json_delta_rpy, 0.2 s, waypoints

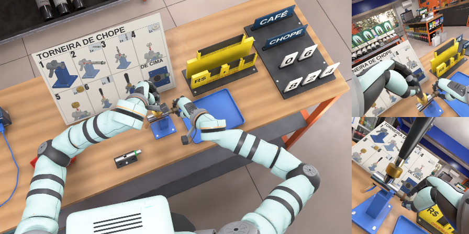R 508 -114 964, 23 34 -91, 88 32 34, 3, tips 13 28 104, 13 51 105, 6 36 57. L 489 -51 1119, 9 -40 -91, -98 -22 0, 22, tips 13 -22 104, 18 -56 105, 3 -58 105. Base. Camera 18 -85 2197, 35 -2 -94, -5 -100 0

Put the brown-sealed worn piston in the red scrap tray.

{"right": {"position": {"x": 5.1, "y": -12.9, "z": -0.6}, "grip": 0.00, "thumb": {"thumb_x": 1.0, "thumb_y": 10.5, "thumb_z": -3.5}, "index": {"index_x": 1.9, "index_y": -10.6, "index_z": -3.6}, "middle": {"middle_x": 0.0, "middle_y": 0.0, "middle_z": -2.6}}, "left": {"position": {"x": -0.1, "y": 0.0, "z": 0.5}, "grip": 0.09, "thumb": {"thumb_x": 1.1, "thumb_y": -10.8, "thumb_z": -2.7}, "index": {"index_x": -0.5, "index_y": 6.9, "index_z": -1.7}, "middle": {"middle_x": 0.3, "middle_y": 3.4, "middle_z": -1.0}}, "base": {"forward": 0.1, "left": 0.1, "turn_left": 0.0}}
